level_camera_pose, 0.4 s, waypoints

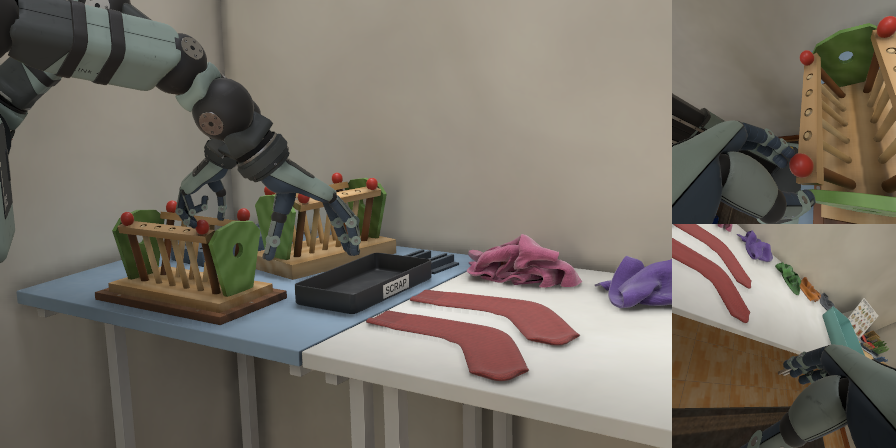R -44 279 1151, -1 100 0, 97 1 25, 81, tips 13 -10 103, 18 89 104, 3 90 105, -11 90 102. L -245 348 1706, 12 97 22, 99 -14 6, 36, tips 13 -16 104, 20 -65 106, 5 -64 106, -8 -33 55. Base. Camera 531, -1 21 98, 100 4 0
R489570538499600500597501525081t500500500i500500500m500500500r500500500 L439587676512597522599486506036t500500500i500500500m500500500r500500500 B500500500

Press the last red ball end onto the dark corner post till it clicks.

R489570538500600500597500525081 L439587677512597522599487506035i500503499m500501500
